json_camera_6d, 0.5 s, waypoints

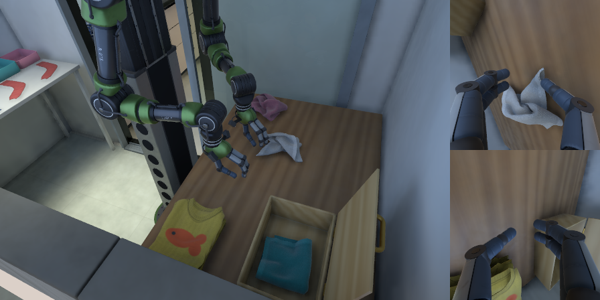R 45 76 929, 60 69 40, 73 -28 -63, 28, tips 0 -23 145, 12 22 146, -12 22 146. L 130 -30 1084, 42 89 17, -42 3 91, 51, tips 0 35 145, 12 -33 146, -12 -34 146. Base. Camera 813, -7 -72 -69
{"right": {"position": [0.045, 0.076, 0.929], "rotation": [0.321, -0.671, 0.668, 0.729, -0.275, -0.627], "gripper": 0.028, "thumb": [0.000, -0.023, 0.145], "index": [0.012, 0.022, 0.146], "middle": [-0.012, 0.022, 0.146]}, "left": {"position": [0.130, -0.030, 1.084], "rotation": [-0.803, 0.454, -0.386, -0.419, 0.030, 0.908], "gripper": 0.051, "thumb": [0.000, 0.035, 0.145], "index": [0.012, -0.033, 0.146], "middle": [-0.012, -0.034, 0.146]}, "base": [0.000, 0.000, 0.000]}

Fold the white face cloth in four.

{"right": {"position": [0.048, 0.067, 0.944], "rotation": [0.343, -0.666, 0.662, 0.723, -0.262, -0.639], "gripper": 0.028, "thumb": [0.000, -0.023, 0.145], "index": [0.012, 0.023, 0.146], "middle": [-0.012, 0.022, 0.146]}, "left": {"position": [0.138, -0.066, 1.085], "rotation": [-0.811, 0.446, -0.378, -0.409, 0.029, 0.912], "gripper": 0.048, "thumb": [0.000, 0.032, 0.146], "index": [0.012, -0.031, 0.147], "middle": [-0.012, -0.032, 0.147]}, "base": [0.000, 0.000, 0.000]}
